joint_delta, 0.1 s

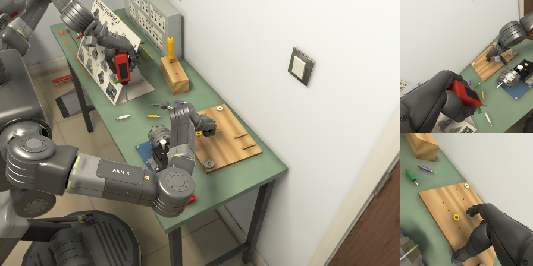R joints 70 33 -83 94 45 -59 48, 550 -83 40, 0 0 -100, 94 35 0, 96, tips 15 -12 123, 24 105 124, 7 106 125, -10 40 66, -21 39 59. L joints 116 47 -88 136 79 -85 80, 365 117 284, 0 0 -100, -99 17 0, 36, tips 15 -20 124, 22 -70 125, 4 -71 125, -12 -68 121, -27 -67 109. Torso joints 287. Base. Camera 84 -839 992, 36 59 -72, 86 -50 3

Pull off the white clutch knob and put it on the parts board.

R501500500501500499500500t500504501i500497500m500499500r500500500l500500500 L501500501499502499499485t502461486i499521494m500513495r500505499l500500500 B500500500
